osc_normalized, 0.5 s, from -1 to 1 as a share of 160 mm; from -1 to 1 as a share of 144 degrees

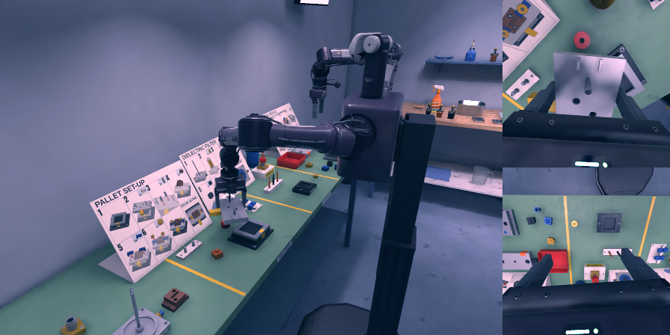R 333 -391 379, 0 0 -100, 0 100 0, 110. L 498 223 132, 1 0 -100, -77 -64 -1, 90. Base. Camera -61 1178 766, 40 -83 -39, -90 -43 -2

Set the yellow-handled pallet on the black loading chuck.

[0.002, 0.008, 0.002, 0.000, 0.000, 0.000, -1.00, 0.001, 0.007, -0.002, 0.000, 0.000, 0.000, -0.38, -0.020, -0.083, 0.001]
